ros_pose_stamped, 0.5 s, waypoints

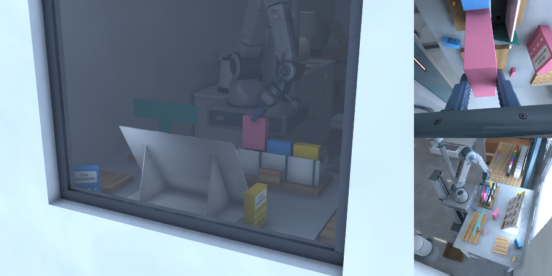R 278 141 1008, 1 -57 -82, 100 0 1, 34. Base. Camera 2051 885 1507, -84 -45 -29, -47 88 -1
pose: {position: {x: 0.2782, y: 0.1414, z: 1.0083}, orientation: {x: 0.675, y: 0.674, z: -0.211, w: 0.216}}
gripper: {position: 0.0338}
base: {forward: 0.0000, left: 0.0000, turn_left: 0.000}

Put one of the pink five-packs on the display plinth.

pose: {position: {x: 0.2782, y: 0.1414, z: 0.9583}, orientation: {x: 0.674, y: 0.674, z: -0.212, w: 0.216}}
gripper: {position: 0.0289}
base: {forward: 0.0002, left: 0.0000, turn_left: -0.001}
